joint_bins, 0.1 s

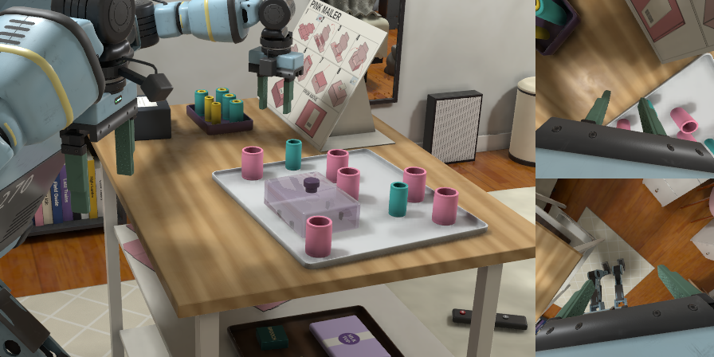R joints 138 53 -64 124 -59 115 -100, 360 -239 288, 0 0 -100, 0 -100 0, 110. L joints 126 103 -86 98 90 -98 72, 332 640 115, 0 1 -100, 97 -24 0, 49. Torso joints 329. Base. Camera 805 -1110 698, -25 89 -38, 96 28 2

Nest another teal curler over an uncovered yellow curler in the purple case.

128 128 128 128 128 128 128 255 126 120 128 131 129 130 139 113 128 128 128 128
